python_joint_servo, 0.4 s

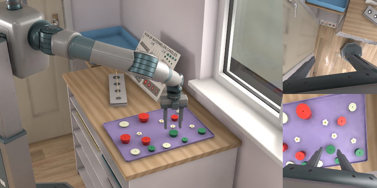R joints 82 75 -117 92 -94 55 -30, 476 -587 60, 0 1 -100, 75 -66 -1, 61. L joints 23 100 -7 117 106 -100 26, 384 544 435, 0 0 -100, 0 -100 0, 128. Torso joints 883. Base. Camera -868 -1659 1238, 63 60 -50, 69 -73 -1
right.servo_j([1.429, 1.317, -2.043, 1.613, -1.635, 0.959, -0.529])
right.gripper.move(0.061)
left.servo_j([0.403, 1.752, -0.122, 2.047, 1.855, -1.743, 0.454])
left.gripper.move(0.128)
torso.move(0.883)
base.move(0.000, 0.000, 0.000)

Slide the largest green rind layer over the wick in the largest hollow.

right.servo_j([1.408, 1.310, -2.045, 1.590, -1.633, 0.935, -0.542])
left.servo_j([0.404, 1.752, -0.123, 2.048, 1.855, -1.743, 0.454])
